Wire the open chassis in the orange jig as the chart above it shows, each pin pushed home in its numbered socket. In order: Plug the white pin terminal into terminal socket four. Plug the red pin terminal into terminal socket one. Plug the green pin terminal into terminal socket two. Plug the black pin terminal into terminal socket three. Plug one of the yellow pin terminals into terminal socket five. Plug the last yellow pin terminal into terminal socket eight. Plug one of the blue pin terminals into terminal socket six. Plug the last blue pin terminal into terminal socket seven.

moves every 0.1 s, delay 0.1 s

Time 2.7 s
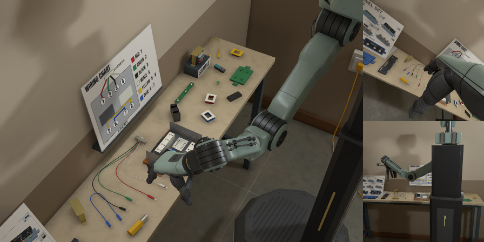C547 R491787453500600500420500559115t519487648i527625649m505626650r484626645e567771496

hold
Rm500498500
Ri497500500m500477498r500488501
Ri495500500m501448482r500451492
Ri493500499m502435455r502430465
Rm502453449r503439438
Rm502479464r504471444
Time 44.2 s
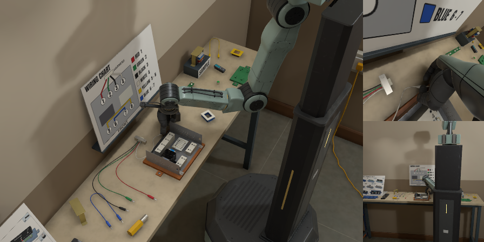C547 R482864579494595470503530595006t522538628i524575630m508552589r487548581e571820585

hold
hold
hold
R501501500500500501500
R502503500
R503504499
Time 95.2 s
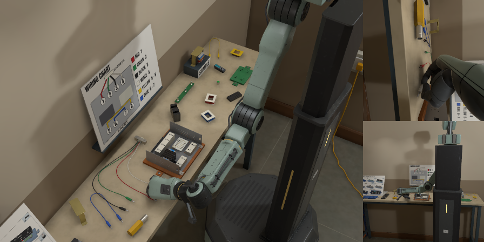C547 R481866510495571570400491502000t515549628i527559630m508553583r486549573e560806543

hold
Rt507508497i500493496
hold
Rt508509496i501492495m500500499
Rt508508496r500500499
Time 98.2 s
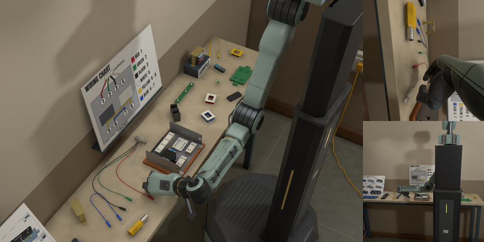C547 R481860510495571570400491502006t523538629i524574631m508553589r487548579e560806544

hold
hold
hold
hold
hold
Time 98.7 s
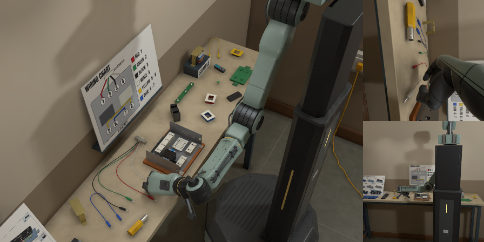C547 R481860510495571570400491502006t523538629i524574631m508553589r487548579e560806544

hold
R500496500498498498500t499501500i500498500
R499492500496496495500t500502499i501497499
R498493500494495493500t499500500i500499500
R498497500493493492500t500501499i500498499
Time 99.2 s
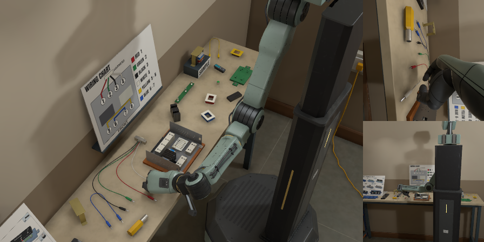C547 R480858509496575566400498497004t522540628i524572630m508553589r487548579e561808547

R498500500491491491500t500500501i499500500
R498501499490490491500
R498500499489489491500i500501500
R498499499489489492500
R498498500489489493500
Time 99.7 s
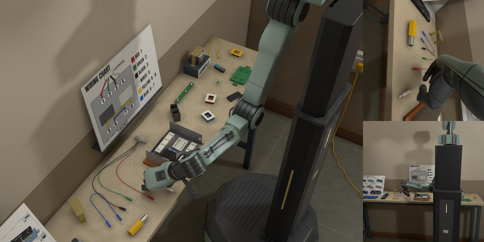C547 R479858508498587550404512476004t522540629i524573630m508553590r487548579e562813556

R498498500488488492500
R498498500488488492500
R497498501488489493500
R498499502488490492500
R498499502488490492500
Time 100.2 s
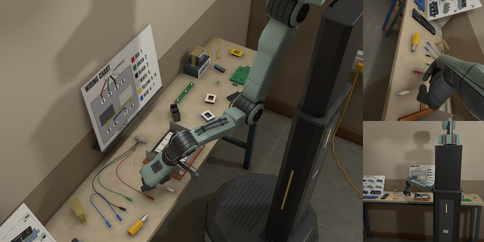C547 R478857507503596529414517453004t522540629i524573630m508553590r487548579e563815565

R498500502488489492500
R499502503489489491500
R499502503489489490500
R499502503489489490500
R500502503489490491500
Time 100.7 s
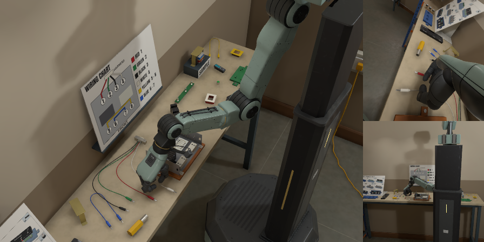C547 R478858508515598510429518432004t522540629i524573630m508553590r487548579e559815570

R501502502489490491500
R501501501489489491500
R501501502489489491500
R502501502489489492500
R502501502488490493500
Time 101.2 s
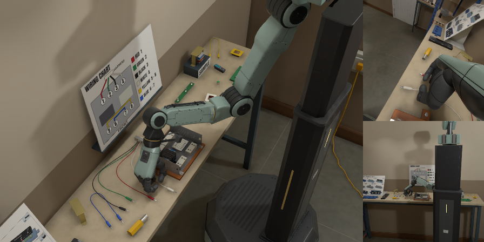C547 R480859508531595493450510414004t522540629i524573630m508553590r487548579e552813573

R502502502489492494500
R502505502491493496500
R502509500493495497500
R503512500495497498500
R503508500
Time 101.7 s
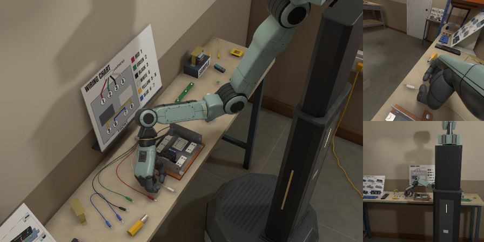C547 R482863508538591483459500409004t522540629i524573630m508553590r487548579e549812575

R502503500
R500500500500500500500
hold
hold
hold
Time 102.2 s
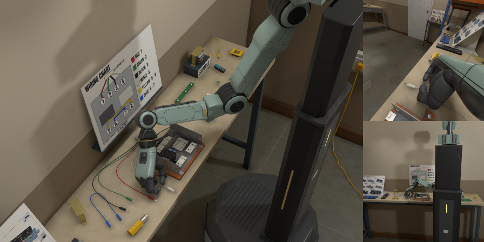C547 R481863508538591483460500409004t522540629i524573630m508553590r487548579e549812575

hold
hold
hold
hold
hold
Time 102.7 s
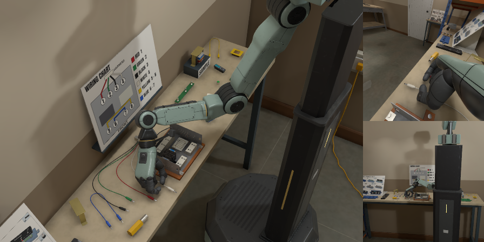C547 R482863508538591483459500409004t522540629i524573630m508553590r487548579e549812575

hold
hold
hold
hold
hold
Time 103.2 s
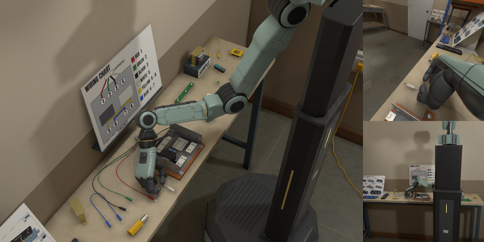C547 R482863508538591483459500409004t522540629i524573630m508553590r487548579e549812575

hold
hold
hold
hold
hold
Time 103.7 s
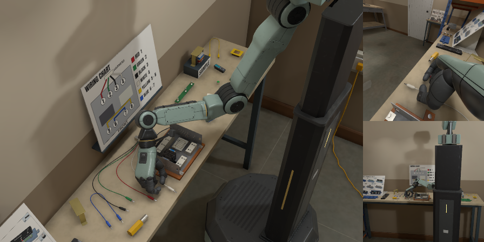C547 R482863508538591483459500409004t522540629i524573630m508553590r487548579e549812575

hold
hold
hold
hold
hold
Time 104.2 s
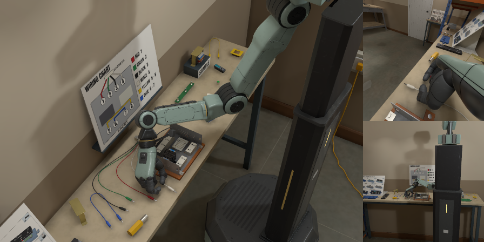C547 R482863508538591483459500409004t522540629i524573630m508553590r487548579e549812575

hold
hold
hold
hold
hold
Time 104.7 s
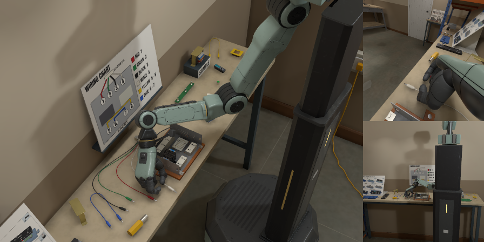C547 R482863508538591483459500409004t522540629i524573630m508553590r487548579e549812575

hold
hold
hold
hold
hold
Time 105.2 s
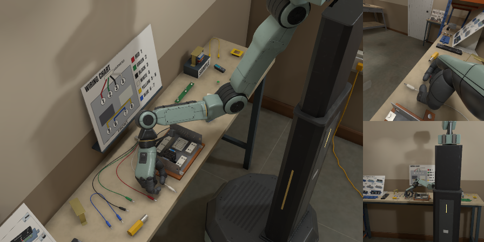C547 R482863508538591483459500409004t522540629i524573630m508553590r487548579e549812575

R501492500502501501500
R502485499504501502500
R502485498506502504500
R502490497508503506500
R503493497511504507500
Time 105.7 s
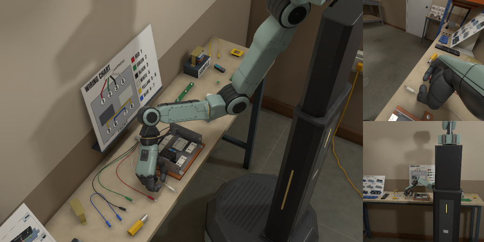C547 R482857507531595492455507411004t522540629i524573630m508553590r487548579e552813574

R504494497512505507500
R505492498511505507500
R505493499510504507500
R505499502509504506500
R505505504508503505500
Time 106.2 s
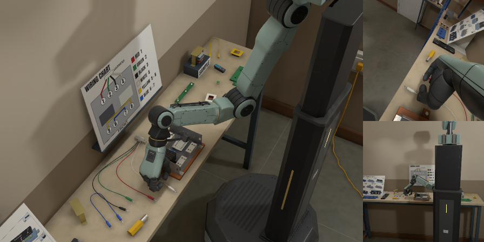C547 R484855508520598508446517417004t522540629i524573630m508553590r487548579e558815571

R503510504505502503500
R501513504
R501510502501500501500
hold
R500500500500500500500
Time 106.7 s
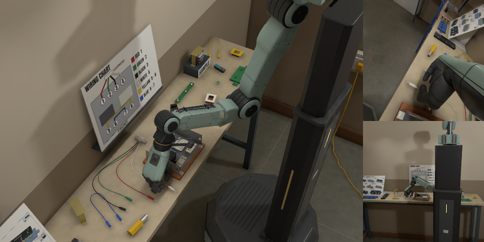C547 R485860509517598512444520419004t522540629i524573630m508553590r487548579e560816572

hold
hold
hold
hold
R502503500498502497500t500497500i499503500
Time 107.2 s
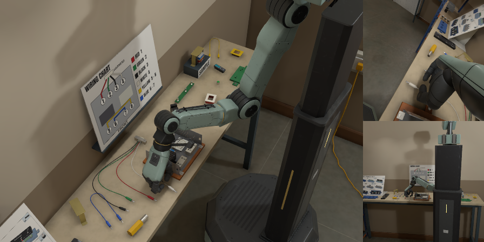C547 R485860509517598512444520419004t522540629i524573630m508553590r487548579e560816572

R504506500496504494500
R505507501495505494500
R505507501495505494500
R506507501496505493500
R506507500496505494500
